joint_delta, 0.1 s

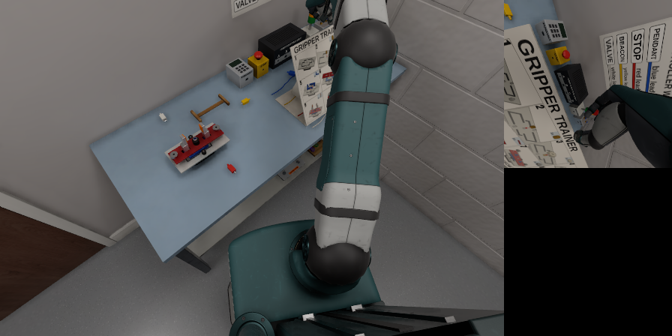R joints 14 47 53 38 -61, 797 -212 294, 19 -59 -78, 85 50 -17, 18, tips 15 24 124, 15 70 125, 7 43 74. Torso joints 597. Base. Camera 6 162 751, 48 -8 -87, -15 -99 0

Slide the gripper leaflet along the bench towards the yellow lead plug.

R501500502493495499t500500500i500500500m500500499 B500500500
